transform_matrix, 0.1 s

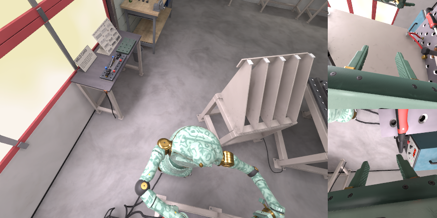R 491 -132 178, -4 -30 -95, 100 7 -6, 62. L 450 356 346, 50 -86 0, -1 -1 -100, 62. Base. Camera 340 -282 1351, -49 -1 -87, -17 98 8
right matrix: -0.088 0.995 -0.035 0.491 0.951 0.074 -0.301 -0.132 -0.297 -0.060 -0.953 0.178; gripper: 0.062
left matrix: -0.864 -0.007 0.504 0.450 -0.504 -0.009 -0.864 0.356 0.011 -1.000 0.004 0.346; gripper: 0.062
base: 0.000 0.000 0.000

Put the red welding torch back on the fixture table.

done
